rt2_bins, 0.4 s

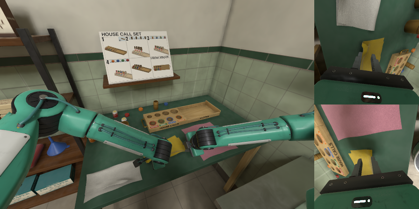R 527 -297 868, 51 5 -86, -86 -2 -51, 28. L 514 -104 868, 50 5 -87, 87 1 50, 28. Base. Head -15 32. Camera 142 -26 1428, 82 -22 -53, -26 -97 0

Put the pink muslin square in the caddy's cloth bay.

0 133 120 157 124 172 126 140 133 119 157 124 172 129 139 128 128 128 128 128
